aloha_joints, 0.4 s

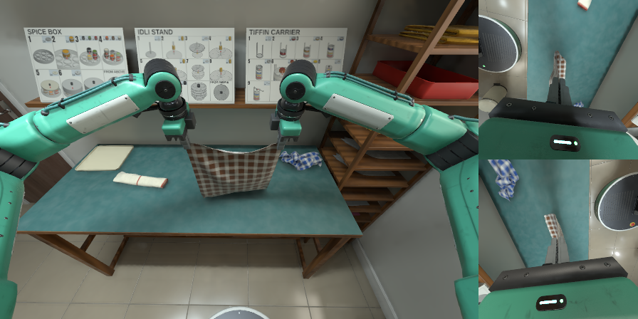R joints 93 36 -76 107 87 -101 -20, 573 -131 1163, 18 0 -98, -98 0 -18, 2. L joints 91 40 -73 109 86 -102 -23, 573 168 1165, 18 -1 -98, 98 1 18, 2. Torso joints 696. Base. Head 0 42. Camera 140 0 1493, 74 0 -67, 0 -100 0
[1.585, 0.705, -1.273, 1.900, 1.508, -1.778, -0.396, 0.02, 1.615, 0.620, -1.320, 1.873, 1.512, -1.771, -0.341, 0.02, 0.696, 0.000, 0.000, 0.000, 0.000, 0.733]

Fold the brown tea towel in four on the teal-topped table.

[1.585, 0.705, -1.271, 1.901, 1.508, -1.779, -0.395, 0.00, 1.620, 0.619, -1.322, 1.870, 1.516, -1.772, -0.341, 0.00, 0.695, 0.000, 0.000, 0.000, 0.000, 0.733]
